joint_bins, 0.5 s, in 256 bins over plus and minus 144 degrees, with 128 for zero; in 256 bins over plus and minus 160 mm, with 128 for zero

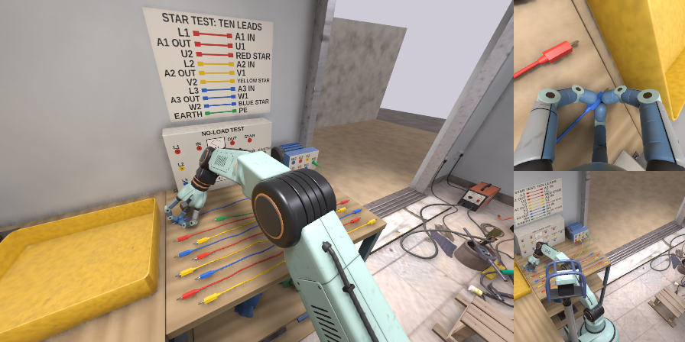R joints -10 30 63 37 72 -35, 594 250 858, -3 61 -79, 85 44 30, 10, tips 0 -13 133, 10 6 133, -12 8 133. Torso joints 40. Base. Head -24 30. Camera 99 173 1307, 79 -35 -51, -41 -91 0

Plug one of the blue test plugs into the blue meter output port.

128 128 128 128 128 128 0 128 129 127 125 126 126 130 127 126 128 128 128 128 128 128
